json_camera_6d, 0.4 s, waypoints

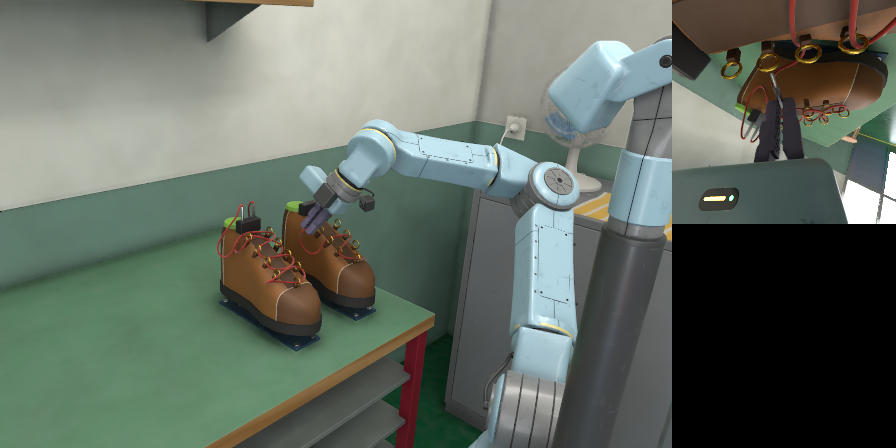R -48 5 1071, -61 72 34, 61 70 -38, 5. Base. Camera 563, 5 -93 -36
{"arm": {"position": [-0.048, 0.005, 1.071], "rotation": [0.509, 0.019, 0.860, 0.610, 0.697, -0.377], "gripper": 0.005}, "base": [0.000, 0.000, 0.000]}

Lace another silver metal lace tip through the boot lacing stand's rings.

{"arm": {"position": [-0.046, 0.004, 1.073], "rotation": [0.521, 0.012, 0.853, 0.608, 0.697, -0.380], "gripper": 0.000}, "base": [0.000, 0.000, 0.000]}
